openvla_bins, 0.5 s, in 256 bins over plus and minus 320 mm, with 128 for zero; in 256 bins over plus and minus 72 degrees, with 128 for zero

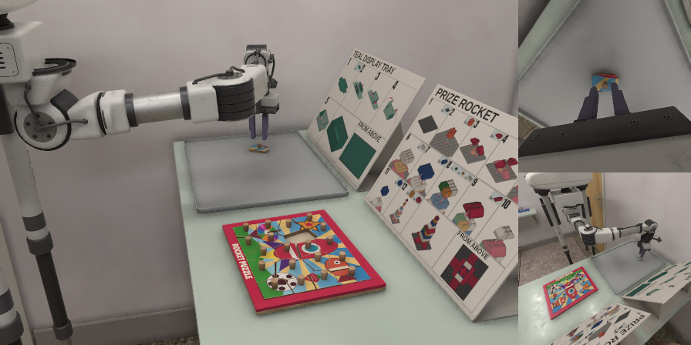R 0 -108 1413, 2 91 41, 96 9 -26, 24. Base. Camera 526, -2 -91 -41

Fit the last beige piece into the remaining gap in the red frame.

128 136 131 128 127 128 55 128 128 128
